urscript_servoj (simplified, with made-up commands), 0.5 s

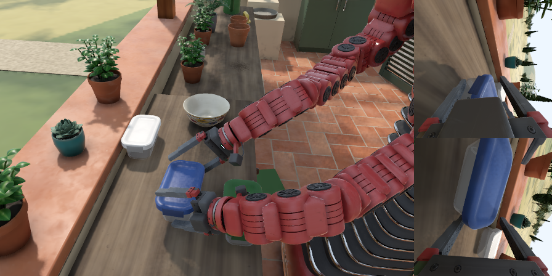R joints -29 26 -13 5 -43 -21 139, 736 293 79, 77 12 -63, 62 12 77, 80. L joints 74 22 -20 7 42 -24 20, 747 447 85, 80 -38 -46, 41 -22 89, 80. Torso joints 667. Camera 638 890 632, 5 -80 -60, -100 -9 3
right: servoj([-0.4974, 0.4557, -0.2257, 0.0836, -0.7456, -0.3667, 2.4345])
right: rq_move(0)
left: servoj([1.2930, 0.3854, -0.3532, 0.1238, 0.7268, -0.4209, 0.3459])
left: rq_move(0)
set_torso([0.667])

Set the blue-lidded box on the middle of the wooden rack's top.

right: servoj([-0.5343, 0.4587, -0.2065, 0.0750, -0.7491, -0.3600, 2.4794])
left: servoj([1.2730, 0.3893, -0.3370, 0.1134, 0.7723, -0.4178, 0.3171])
